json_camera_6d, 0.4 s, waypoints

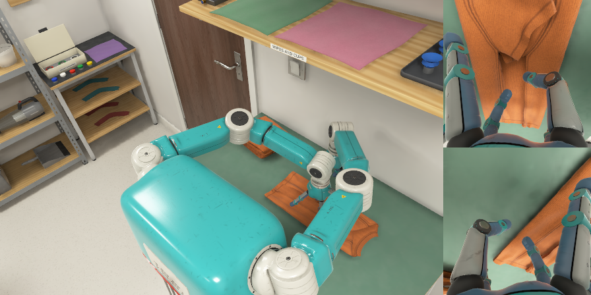R 407 110 1320, 3 76 64, -84 37 -40, 27, tips 0 -21 123, 93 0 112, 0 20 123, -90 0 113. L 342 195 1244, 17 66 73, 1 74 -67, 28, tips 0 21 123, 90 0 114, 0 -21 123, -93 0 111. Base. Camera 1895, -14 -72 -68
{"right": {"position": [0.407, 0.110, 1.320], "rotation": [0.548, 0.525, -0.652, -0.836, 0.375, -0.401], "gripper": 0.027, "thumb": [0.000, -0.021, 0.123], "index": [0.093, 0.000, 0.112], "middle": [0.000, 0.020, 0.123], "ring": [-0.090, 0.000, 0.113]}, "left": {"position": [0.342, 0.195, 1.244], "rotation": [0.986, -0.120, -0.117, 0.011, 0.744, -0.668], "gripper": 0.028, "thumb": [0.000, 0.021, 0.123], "index": [0.090, 0.000, 0.114], "middle": [0.000, -0.021, 0.123], "ring": [-0.093, 0.000, 0.111]}, "base": [0.000, 0.000, 0.000]}

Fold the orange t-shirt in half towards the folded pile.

{"right": {"position": [0.408, 0.111, 1.318], "rotation": [0.548, 0.526, -0.651, -0.836, 0.375, -0.401], "gripper": 0.028, "thumb": [0.000, -0.021, 0.123], "index": [0.096, 0.000, 0.108], "middle": [0.000, 0.021, 0.124], "ring": [-0.094, 0.000, 0.110]}, "left": {"position": [0.342, 0.197, 1.242], "rotation": [0.986, -0.119, -0.117, 0.011, 0.745, -0.667], "gripper": 0.028, "thumb": [0.000, 0.021, 0.123], "index": [0.094, 0.000, 0.110], "middle": [0.000, -0.021, 0.123], "ring": [-0.096, 0.000, 0.109]}, "base": [0.002, 0.009, -0.186]}
